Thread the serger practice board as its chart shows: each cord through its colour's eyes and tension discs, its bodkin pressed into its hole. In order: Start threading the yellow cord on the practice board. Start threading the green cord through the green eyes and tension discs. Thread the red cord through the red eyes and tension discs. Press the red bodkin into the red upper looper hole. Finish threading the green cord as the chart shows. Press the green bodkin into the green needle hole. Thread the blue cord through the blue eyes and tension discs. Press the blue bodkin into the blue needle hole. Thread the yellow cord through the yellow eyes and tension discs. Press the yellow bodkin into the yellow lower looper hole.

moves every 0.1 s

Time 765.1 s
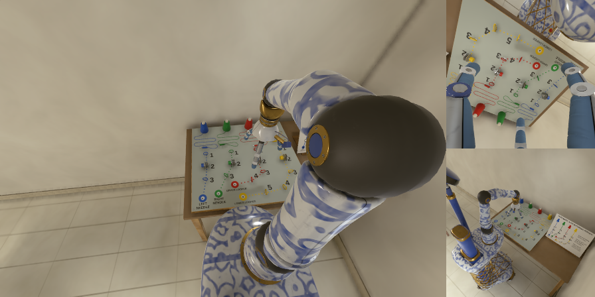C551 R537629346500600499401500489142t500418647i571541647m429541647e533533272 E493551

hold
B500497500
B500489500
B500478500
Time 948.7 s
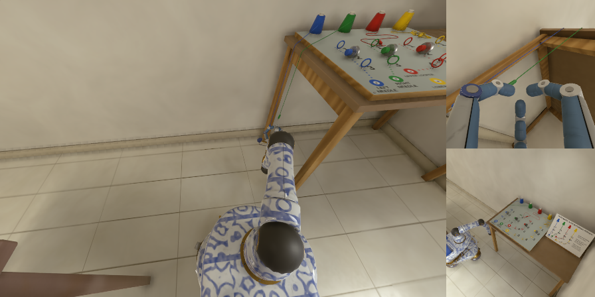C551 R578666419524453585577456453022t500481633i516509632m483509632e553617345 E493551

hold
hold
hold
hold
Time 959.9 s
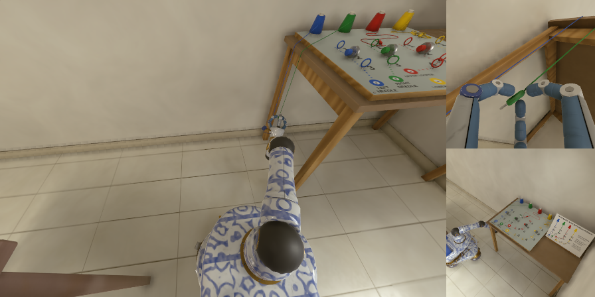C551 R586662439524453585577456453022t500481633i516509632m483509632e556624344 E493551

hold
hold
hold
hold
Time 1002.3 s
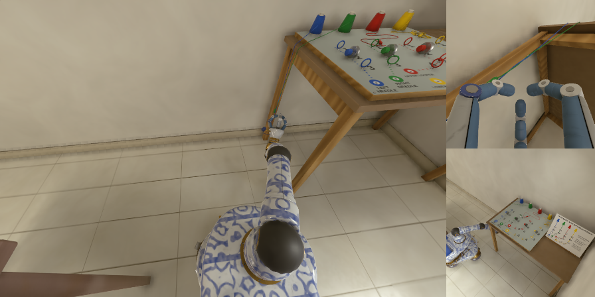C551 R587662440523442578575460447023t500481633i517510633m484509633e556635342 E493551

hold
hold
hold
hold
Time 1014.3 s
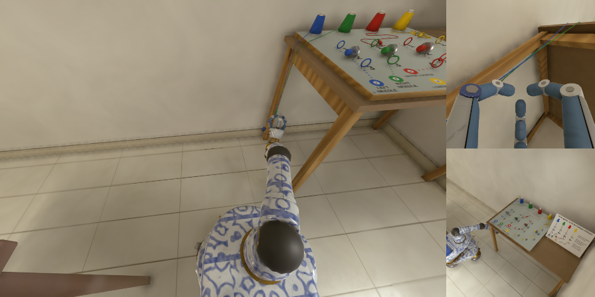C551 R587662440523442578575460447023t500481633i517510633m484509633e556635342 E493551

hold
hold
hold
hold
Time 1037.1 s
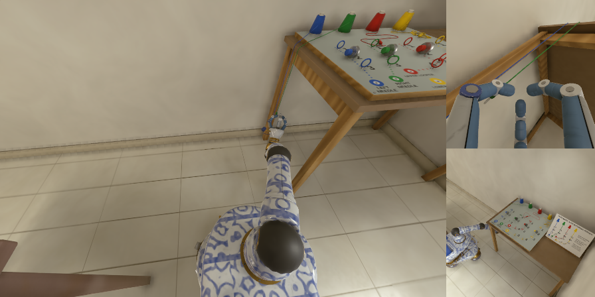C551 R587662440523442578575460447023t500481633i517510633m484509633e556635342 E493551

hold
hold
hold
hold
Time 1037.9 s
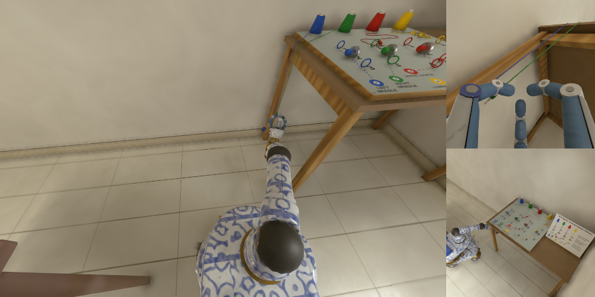C551 R587662440523442578575460447023t500481633i517510633m484509633e556635342 E493551

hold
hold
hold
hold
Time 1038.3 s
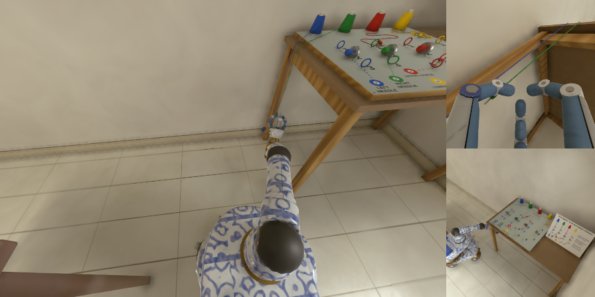C551 R587662440523442578575460447023t500481633i517510633m484509633e556635342 E493551

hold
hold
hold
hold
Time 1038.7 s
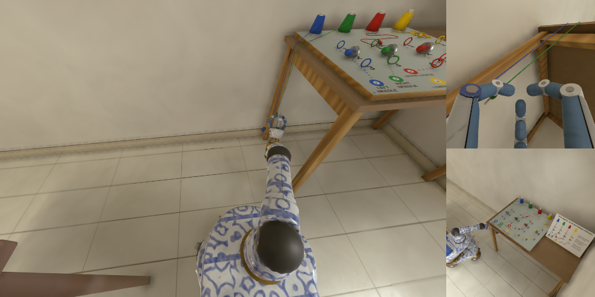C551 R587662440523442578575460447023t500481633i517510633m484509633e556635342 E493551

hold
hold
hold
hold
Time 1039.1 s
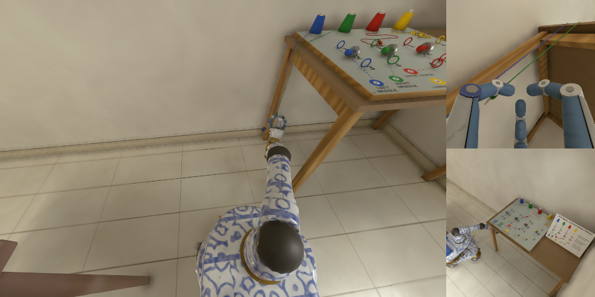C551 R587662440523442578575460447023t500481633i517510633m484509633e556635342 E493551

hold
R497502501
R493504502
R492505503499500500500
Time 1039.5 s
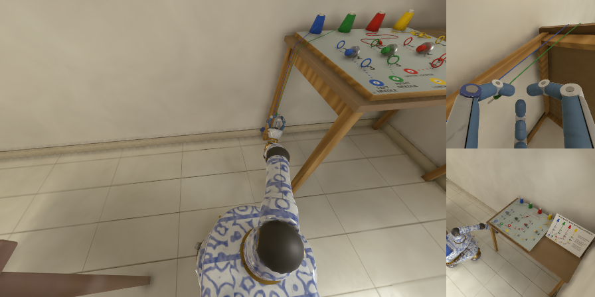C551 R585663440523442578575459448023t500481633i517510633m484509633e555637342 E493551

R492505503
R492506503499500500500
R492506503
R492505503499500501500
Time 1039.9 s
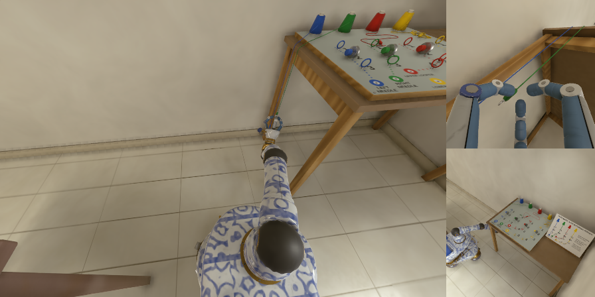C551 R581666442523443579575459448023t500481633i517510633m484509633e553639342 E493551

R492505503
R492505503499500500500
R493505503
R496503502499500500500
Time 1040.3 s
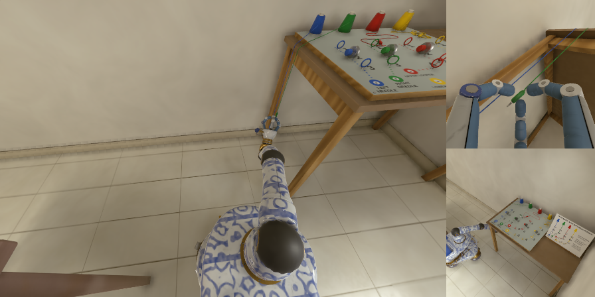C551 R578668443524444579575458448023t500481633i517510633m484509633e551641342 E493551

hold
hold
hold
hold
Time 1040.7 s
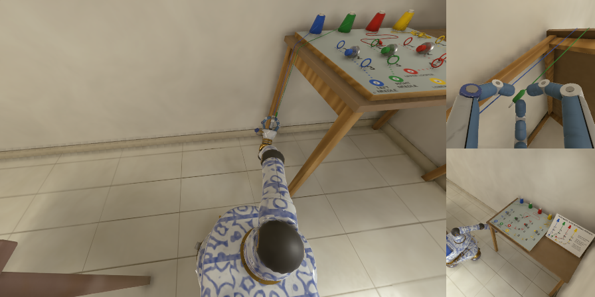C551 R578668443524444580575458449023t500481633i517510633m484509633e551641342 E493551

hold
hold
hold
hold
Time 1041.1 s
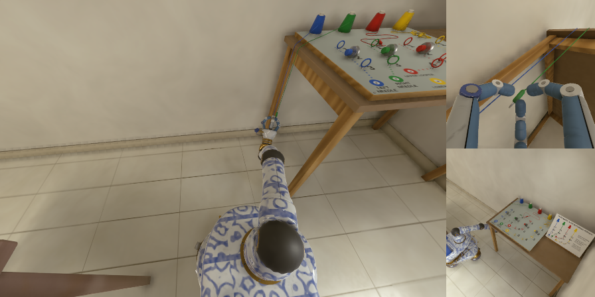C551 R578668443524444580575458449023t500481633i517510633m484509633e551641342 E493551

hold
hold
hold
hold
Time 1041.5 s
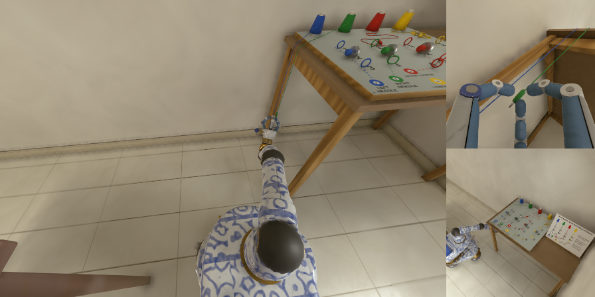C551 R578668443524444580575458449023t500481633i517510633m484509633e551641342 E493551

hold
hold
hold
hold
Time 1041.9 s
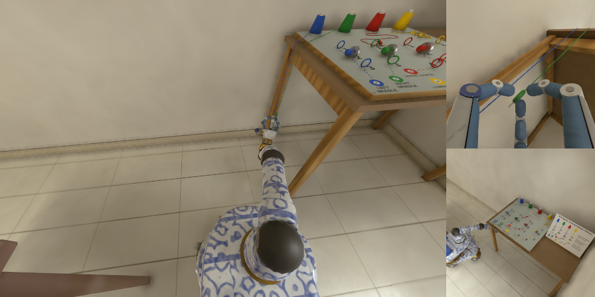C551 R578668443524444580575458449023t500481633i517510633m484509633e551641342 E493551

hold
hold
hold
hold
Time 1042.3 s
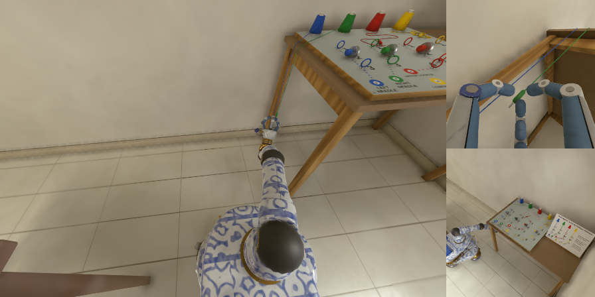C551 R578668443524444580575458449023t500481633i517510633m484509633e551641342 E493551

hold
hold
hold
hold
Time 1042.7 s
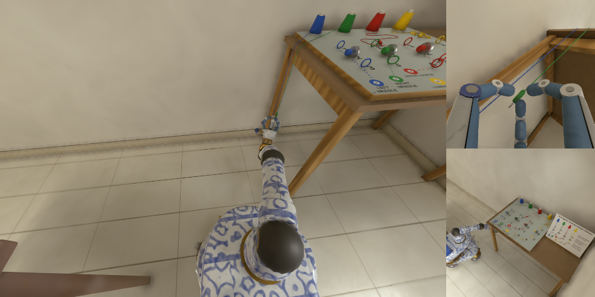C551 R578668443524444580575458449023t500481633i517510633m484509633e551641342 E493551

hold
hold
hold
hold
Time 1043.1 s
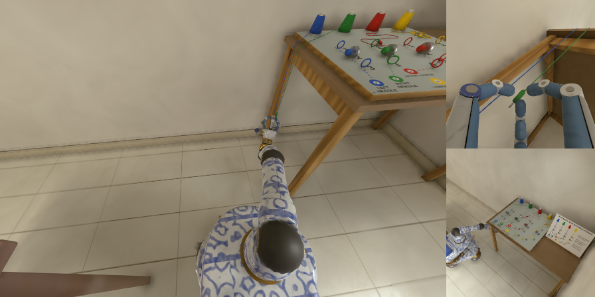C551 R578668443524444580575458449023t500481633i517510633m484509633e551641342 E493551

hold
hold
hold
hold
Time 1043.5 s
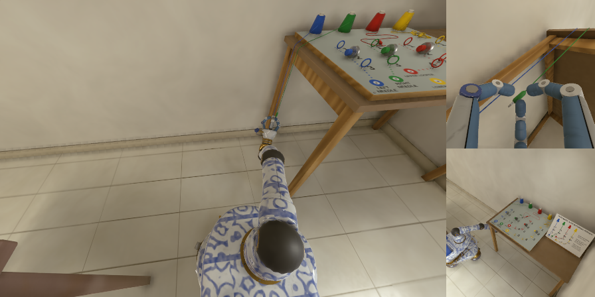C551 R578668443524444580575458449023t500481633i517510633m484509633e551641342 E493551

R502500500
R505500501
R507500502
R507500502
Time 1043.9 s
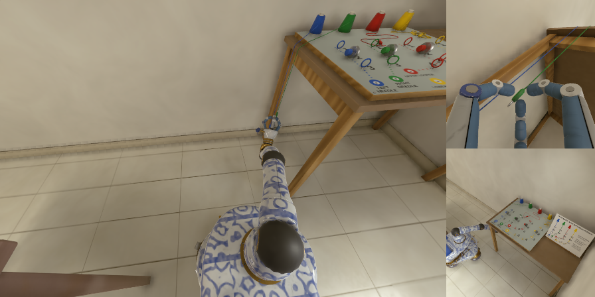C551 R580668444523444580575458449023t500481633i517510633m484509633e551642341 E493551

R507500502
R507499503
R507499504
R507498504
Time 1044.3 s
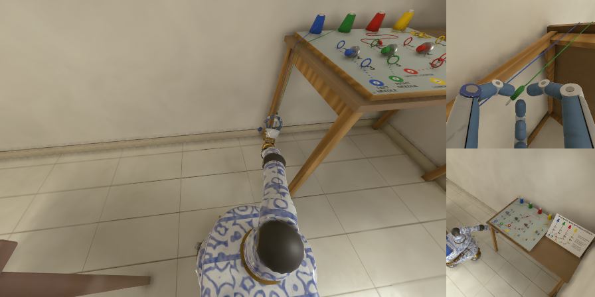C551 R583668445523444580575458449023t500481633i517510633m484509633e553645340 E493551

R506497504
R505497505
R504497506
R503496506
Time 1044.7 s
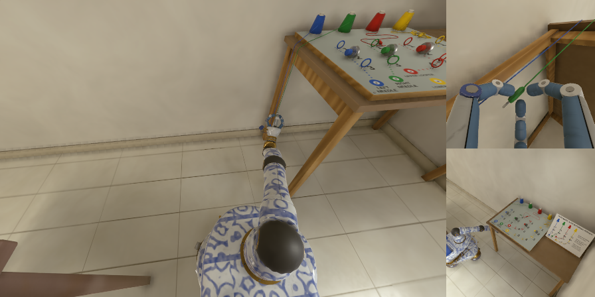C551 R585666448523444580575458449023t500481633i517510633m484509633e553648339 E493551

R502497504
R502497503
R501498502
hold
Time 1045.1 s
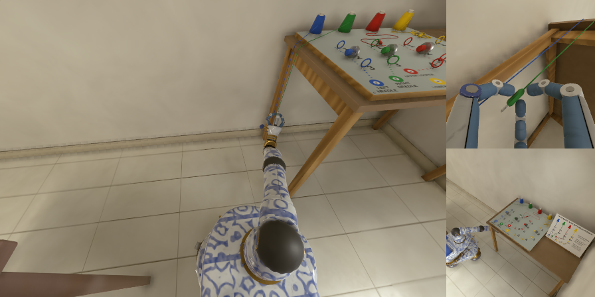C551 R586665449524444580575458449023t500481633i517510633m484509633e554649338 E493551

hold
hold
hold
hold
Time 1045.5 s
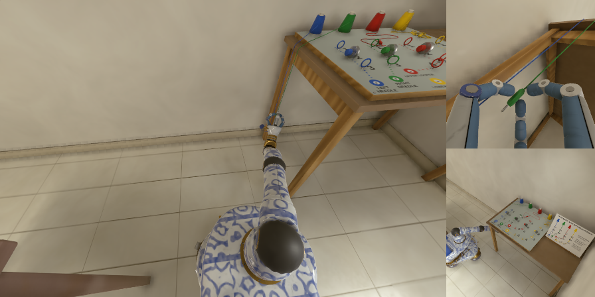C551 R586666449524444580575458449023t500481633i517510633m484509633e553649338 E493551

hold
hold
hold
hold
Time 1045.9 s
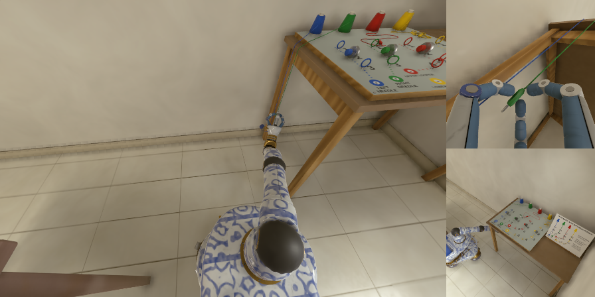C551 R586665449524444580575458449023t500481633i517510633m484509633e553649338 E493551

hold
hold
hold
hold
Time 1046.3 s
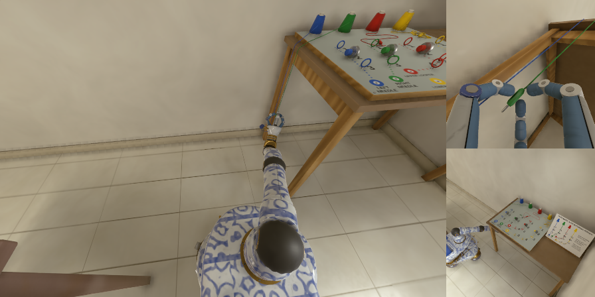C551 R586665449524444580575458449023t500481633i517510633m484509633e553649338 E493551

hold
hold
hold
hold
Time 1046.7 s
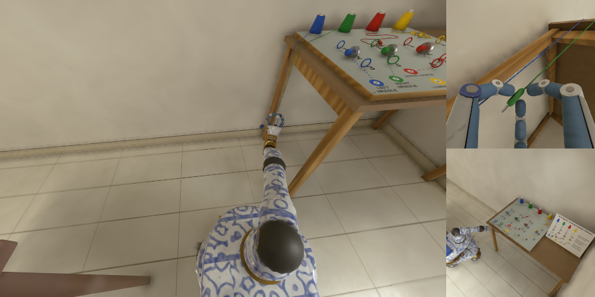C551 R586666449524444580575458449023t500481633i517510633m484509633e553649338 E493551

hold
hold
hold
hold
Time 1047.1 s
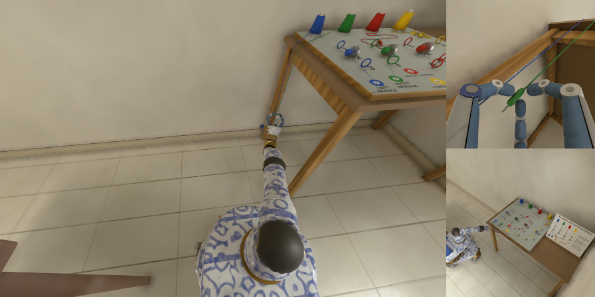C551 R586665449524444580575458449023t500481633i517510633m484509633e553649338 E493551

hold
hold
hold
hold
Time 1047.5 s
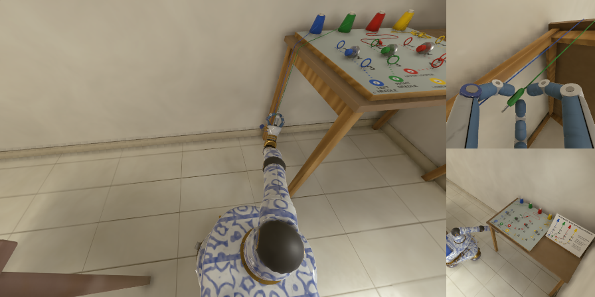C551 R586665449524444580575458449023t500481633i517510633m484509633e553649338 E493551

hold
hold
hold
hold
